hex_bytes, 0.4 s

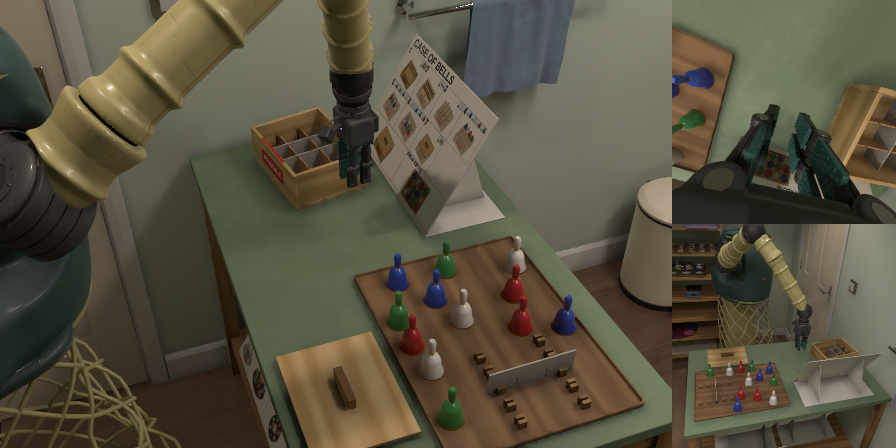R 1 964 1380, 0 100 1, -42 -1 91, 24. Base. Camera 1125, -2 62 78, 100 4 0

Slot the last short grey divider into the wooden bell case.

77435D80580480B837C91800800800
